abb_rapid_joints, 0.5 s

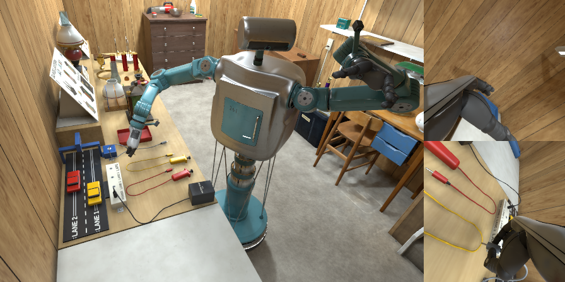R joints 30 65 -39 109 45 -56 -5, 481 -378 74, 12 -38 -92, 80 58 -14, 2, tips 18 34 106, 19 56 108, 6 45 63. L joints 33 109 24 129 63 -83 158, 410 422 658, 99 -14 -7, -13 -98 14, 96, tips 15 12 123, 21 -106 124, 4 -106 125. Torso joints 329. Base. Camera 1036 458 871, -67 -45 -59, -60 80 7
T_ROB_R: MoveAbsJ [29.6,64.8,-38.5,109.0,44.5,-55.7,-4.9], vmax, fine, tool0;
T_ROB_R: g_MoveTo 1.9;
T_ROB_R: Set_thumb [18.2,33.6,106.0];
T_ROB_R: Set_index [18.5,55.8,108.3];
T_ROB_R: Set_middle [6.5,45.3,62.5];
T_ROB_L: MoveAbsJ [33.5,109.0,24.3,129.2,62.5,-83.4,158.4], vmax, fine, tool0;
T_ROB_L: g_MoveTo 96.0;
T_ROB_L: Set_thumb [15.1,11.9,123.1];
T_ROB_L: Set_index [21.2,-105.6,124.3];
T_ROB_L: Set_middle [4.1,-106.2,125.3];
Set_torso [329.3];
Set_base [0.0,0.0,0.0];

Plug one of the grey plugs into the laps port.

T_ROB_R: MoveAbsJ [35.0,47.2,-42.2,96.8,2.2,-61.4,8.3], vmax, fine, tool0;
T_ROB_R: g_MoveTo 0.0;
T_ROB_R: Set_thumb [19.0,44.5,99.0];
T_ROB_R: Set_index [22.4,39.8,96.4];
T_ROB_R: Set_middle [6.5,44.5,63.2];
T_ROB_L: MoveAbsJ [33.5,108.9,24.3,129.3,62.5,-83.5,158.4], vmax, fine, tool0;
Set_base [-0.2,-0.1,0.0];
